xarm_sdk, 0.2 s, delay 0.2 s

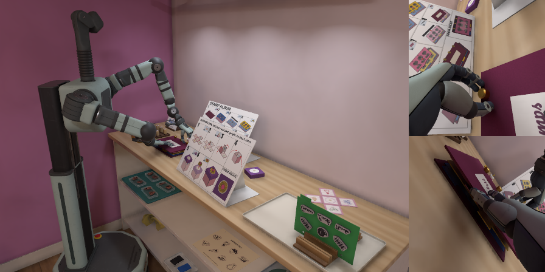R 344 200 1, 14 14 -98, 66 72 20, 41, tips 58 74 73, 29 123 77, 5 132 80, -19 125 78. L 507 261 48, -1 0 -100, -93 38 1, 29, tips 13 -18 105, 20 -60 106, 5 -60 105, -8 -34 56. Base. Camera 556 -1409 690, 3 94 -34, 100 -3 0
right.set_servo_cartesian([344.4, 200.4, 1.4, 168.7, 0.5, 137.6])
right.set_gripper_position(431)
right.move_thumb(58.0, 74.2, 72.5)
right.move_index(29.0, 123.0, 77.5)
right.move_middle(5.0, 132.2, 80.3)
right.move_ring(-19.2, 124.5, 78.2)
left.set_servo_cartesian([506.8, 261.2, 48.4, 179.6, 0.1, -112.3])
left.set_gripper_position(309)
left.move_thumb(12.6, -18.2, 104.7)
left.move_index(20.2, -59.9, 105.6)
left.move_middle(5.2, -60.3, 105.2)
left.move_ring(-8.5, -34.1, 55.7)
base.move(0.0, 0.0, 0.0)

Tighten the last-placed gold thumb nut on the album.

right.set_servo_cartesian([344.4, 199.3, -2.6, 170.0, 0.4, 137.5])
right.set_gripper_position(279)
right.move_thumb(57.0, 75.0, 71.7)
right.move_index(28.9, 122.3, 78.4)
right.move_middle(4.9, 124.2, 90.2)
right.move_ring(-19.2, 124.1, 78.8)
left.set_servo_cartesian([508.2, 259.9, 48.7, 179.9, 0.2, -76.5])
left.set_gripper_position(306)
left.move_thumb(12.8, -18.0, 105.0)
left.move_index(20.2, -59.7, 105.5)
left.move_middle(5.5, -61.0, 105.2)
left.move_ring(-8.5, -34.2, 55.7)
base.move(0.0, -0.1, 0.0)
